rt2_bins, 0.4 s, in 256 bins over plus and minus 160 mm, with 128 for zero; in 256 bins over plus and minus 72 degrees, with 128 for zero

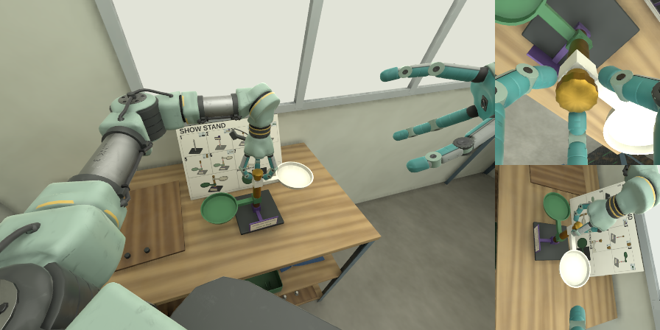R 465 -74 1352, -9 84 -54, 95 24 20, 142, tips 0 -82 147, 71 41 147, -71 41 147. L 536 202 1066, -3 -1 -100, 91 40 -3, 42, tips 0 29 146, 25 -14 146, -25 -15 146. Base. Head 25 42. Camera 103 35 1519, 67 31 -67, 42 -91 0

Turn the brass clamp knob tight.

0 128 128 128 128 128 128 0 128 128 128 128 128 128 128 128 128 128 128 128 130 128 211 179 128 128 128 128 128 128 128 128 128 128 128 128 128 128
